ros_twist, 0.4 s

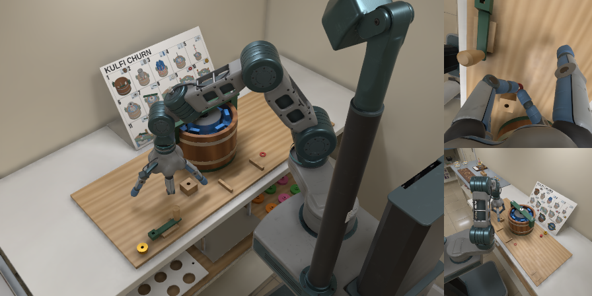R 436 272 60, 0 0 -100, 91 -41 0, 3, tips 0 -11 152, 104 0 153, 0 11 152, -105 0 153. Base. Camera -372 686 1039, 59 -44 -68, -60 -80 0

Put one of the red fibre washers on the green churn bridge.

twist: {linear: {x: 0.003, y: -0.003, z: 0.227}, angular: {x: -0.01, y: 0.00, z: 1.15}}
gripper: {position: 0.000}
thumb: {thumb_x: 0.000, thumb_y: 0.000, thumb_z: 0.000}
index: {index_x: -0.011, index_y: 0.000, index_z: 0.005}
middle: {middle_x: 0.000, middle_y: 0.000, middle_z: 0.000}
ring: {ring_x: 0.014, ring_y: 0.000, ring_z: 0.007}
cmd_vel: {linear: {x: 0.000, y: 0.000}, angular: {z: 0.000}}
